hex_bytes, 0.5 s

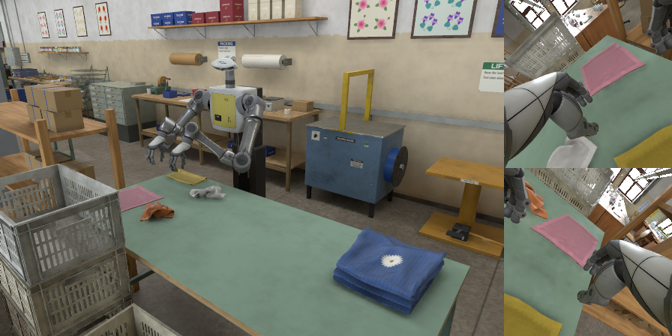R -580 667 2043, -1 100 -2, -65 -2 -76, 45, tips 14 20 134, 25 81 135, 6 81 136, -11 81 132. L -430 668 1914, -1 100 -2, 65 2 76, 45, tips 14 -20 134, 25 -81 135, 6 -81 135, -11 -81 132. Base. Camera 1600, 0 33 94, 100 1 0

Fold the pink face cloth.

82CA767F883B7FB8149078008008008008008008008008008008008007D65857FB7CA801802912800800800800800800800800800800800800800800800
